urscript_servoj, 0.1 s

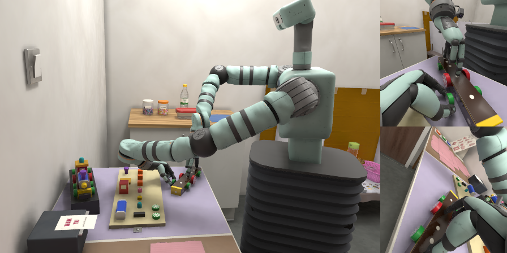R joints 98 20 -110 93 77 -19 29, 392 112 38, 0 0 -100, 12 99 0, 58, tips 13 -11 103, 13 82 105, 6 36 62. L joints 58 25 -36 36 144 -141 -8, 446 194 17, -69 14 -71, 9 99 11, 10, tips 12 -23 104, 13 -55 105, 6 -37 57. Torso joints 260. Base. Camera 145 1145 517, 24 -93 -27, -96 -26 5
servoj([1.7063, 0.3534, -1.9283, 1.6189, 1.3453, -0.3289, 0.5047]) # right
rq_move(73) # right
set_thumb([0.013, -0.011, 0.103]) # right
set_index([0.013, 0.082, 0.105]) # right
set_middle([0.006, 0.036, 0.062]) # right
servoj([1.0040, 0.4368, -0.6334, 0.6316, 2.5154, -2.4638, -0.1321]) # left
rq_move(224) # left
set_thumb([0.012, -0.023, 0.104]) # left
set_index([0.013, -0.055, 0.105]) # left
set_middle([0.006, -0.037, 0.057]) # left
set_torso([0.260])
set_base([0.000, 0.000, 0.0000])

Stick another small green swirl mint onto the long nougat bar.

servoj([1.7140, 0.3363, -1.9459, 1.6052, 1.3751, -0.3372, 0.4932]) # right
rq_move(120) # right
set_index([0.013, 0.074, 0.106]) # right
set_middle([0.006, 0.037, 0.061]) # right
servoj([0.9772, 0.4547, -0.6349, 0.6865, 2.5214, -2.4563, -0.1129]) # left
rq_move(255) # left
set_thumb([0.012, -0.028, 0.103]) # left
set_index([0.014, -0.050, 0.104]) # left
set_base([0.000, 0.000, -0.0001])
